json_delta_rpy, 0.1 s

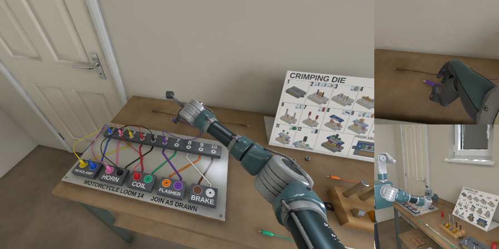R 683 199 881, 11 53 -84, 98 -20 0, 11, tips 18 28 106, 17 66 108, 6 43 74, -10 41 66, -21 39 60. Base. Camera 134 18 1391, 70 18 -69, 24 -97 0

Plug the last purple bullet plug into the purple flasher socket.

{"arm": {"position": {"x": 3.5, "y": 5.3, "z": -7.4}, "grip": 0.12}}
